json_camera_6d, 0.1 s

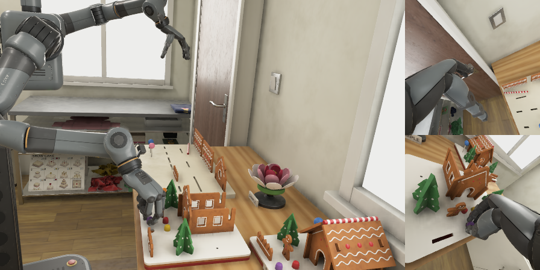R -142 224 871, -8 95 29, 85 22 -49, 7, tips 17 33 124, 24 57 125, 6 55 125, -13 42 57. L -121 -351 1421, -8 95 29, -88 7 -46, 96, tips 17 13 122, 29 -106 123, 6 -107 125, -18 -107 121. Base. Camera 513, 8 -95 -29
{"right": {"position": [-0.142, 0.224, 0.871], "rotation": [0.528, -0.208, 0.823, 0.846, 0.216, -0.487], "gripper": 0.007, "thumb": [0.017, 0.033, 0.124], "index": [0.024, 0.057, 0.125], "middle": [0.006, 0.055, 0.125], "ring": [-0.013, 0.042, 0.057]}, "left": {"position": [-0.121, -0.351, 1.421], "rotation": [0.464, 0.290, -0.837, -0.883, 0.070, -0.465], "gripper": 0.096, "thumb": [0.017, 0.013, 0.122], "index": [0.029, -0.106, 0.123], "middle": [0.006, -0.107, 0.125], "ring": [-0.018, -0.107, 0.121]}, "base": [0.000, 0.000, 0.000]}

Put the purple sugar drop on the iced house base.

{"right": {"position": [-0.142, 0.227, 0.872], "rotation": [0.528, -0.209, 0.823, 0.846, 0.215, -0.487], "gripper": 0.000, "thumb": [0.018, 0.042, 0.122], "index": [0.024, 0.052, 0.124], "middle": [0.006, 0.050, 0.123], "ring": [-0.013, 0.041, 0.057]}, "left": {"position": [-0.121, -0.351, 1.421], "rotation": [0.464, 0.290, -0.837, -0.883, 0.070, -0.465], "gripper": 0.096, "thumb": [0.017, 0.013, 0.122], "index": [0.029, -0.106, 0.123], "middle": [0.006, -0.107, 0.125], "ring": [-0.018, -0.107, 0.121]}, "base": [0.000, 0.000, 0.000]}
